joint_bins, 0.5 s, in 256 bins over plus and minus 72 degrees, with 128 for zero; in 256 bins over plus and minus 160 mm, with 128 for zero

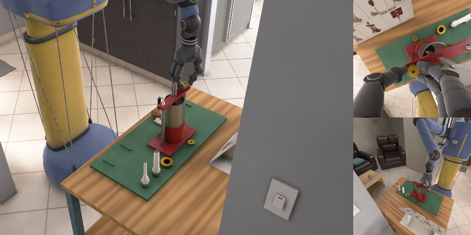R joints 113 19 -131 90 -58 21 -86, 859 -124 1137, 0 -1 -100, -44 -90 1, 19, tips 0 -21 176, 15 20 177, -15 21 177. Torso joints 894. Base. Camera 1561 -1261 2030, -42 65 -63, 82 58 5

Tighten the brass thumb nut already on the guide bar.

120 132 142 124 113 123 219 7 128 127 129 128 128 129 128 128 128 128 128 128 128
